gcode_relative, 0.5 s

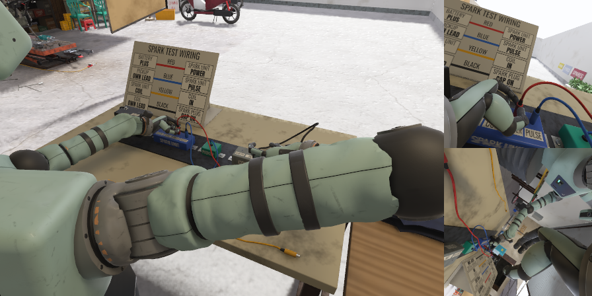R 408 -426 181, 92 31 -26, -32 95 0, 36, tips 12 15 104, 18 64 105, 3 64 105. L 683 -163 59, 1 -88 -48, -100 -1 0, 1, tips 15 -29 90, 16 -47 91, 6 -38 53. Base. Camera -166 -334 572, 82 2 -57, 3 -100 1

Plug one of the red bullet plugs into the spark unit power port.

T1 G91 G1 X0.0 Y0.0 Z0.0 A0.0 B0.0 C0.0 S36.5
T2 G91 G1 X-1.0 Y0.2 Z-11.2 A0.0 B0.0 C0.0 S0.1
T2 M100 (thumb) -1.0 0.2 1.1
